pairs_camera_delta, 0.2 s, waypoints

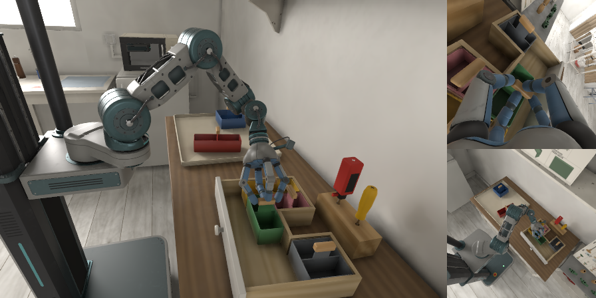R 122 138 691, 8 95 -30, -99 3 -15, 47, tips 0 -31 158, 16 0 154, 0 34 159, -13 0 153. Base. Camera 562, 5 -87 -49

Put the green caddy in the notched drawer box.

position x=+0 y=+0 z=-1 rotation rx=+0.2 ry=-0.1 rz=+0.1 grip=+10 thumb thumb_x=+0 thumb_y=-7 thumb_z=-1 index index_x=+13 index_y=+0 index_z=+1 middle middle_x=+0 middle_y=+6 middle_z=-2 ring ring_x=-14 ring_y=+0 ring_z=+1 | base forward=+0 left=+0 turn_left=+0.0
